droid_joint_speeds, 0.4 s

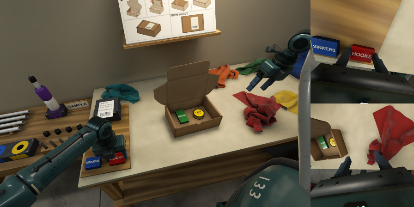R joints 114 61 -107 98 108 -80 32, 486 -291 179, 13 21 -97, 6 -98 -21, 70. L joints 99 75 -112 114 87 -76 37, 392 354 30, 1 -1 -100, -4 -100 1, 63. Torso joints 323. Base. Camera 83 212 600, 71 -9 -70, -20 -98 -7

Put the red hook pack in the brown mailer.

[0.01, 0.00, 0.00, 0.00, 0.01, -0.01, 0.00, 0.36, 0.24, 0.03, 0.07, 0.07, 0.17, -0.26, 0.01, 0.49, -0.005, 0.000, 0.000, 0.000]
